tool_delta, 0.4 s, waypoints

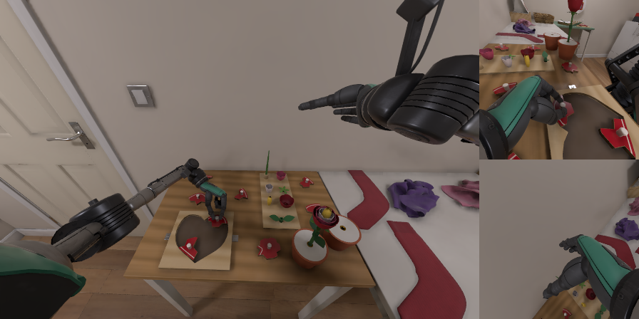R 187 124 369, -49 39 78, 86 6 51, 96, tips 15 -12 123, 21 106 124, 4 106 125, -13 107 122, -28 104 102. L -94 546 354, 6 73 -68, -100 6 -2, 3, tips 16 -33 124, 16 -59 126, 7 -44 67, -10 -42 59, -22 -41 53. Camera 580, -1 61 79, 100 2 0

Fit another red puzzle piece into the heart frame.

R500500500500500500500 L500500500500500500505t500504500i500495500m500500501r500500500l501500501
